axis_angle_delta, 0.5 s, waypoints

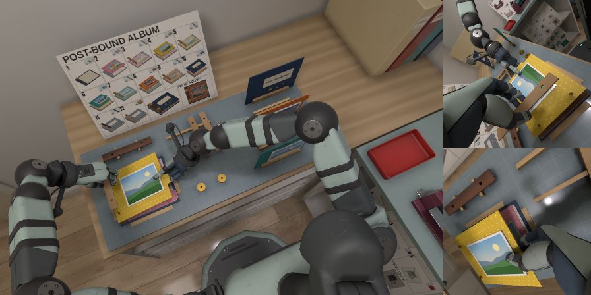R 455 187 81, -13 96 -24, 13 -23 -97, 0, tips 13 35 104, 17 47 106, 3 46 105, -10 47 103. L 477 320 133, 1 0 -100, -1 100 0, 17, tips 13 -25 105, 20 -54 105, 5 -54 104, -8 -36 48. Base. Camera 154 119 952, 33 -15 -93, -40 -92 1

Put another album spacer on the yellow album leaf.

right position: 0.0 0.0 -0.9; rotation: -0.99 -0.13 -0.04 0.9; thumb: 0.2 1.6 -0.7; index: 0.0 -1.0 -0.3; middle: 0.1 -0.5 -0.2; ring: 0.0 0.0 0.0
left position: 0.0 0.0 0.0; rotation: 0.95 -0.30 -0.13 0.1; gripper: 0.2; thumb: 0.1 -0.6 -0.2; index: -0.1 0.3 -0.1; middle: 0.0 0.2 0.0; ring: 0.0 0.0 0.0
base: 0.0 0.0 0.0
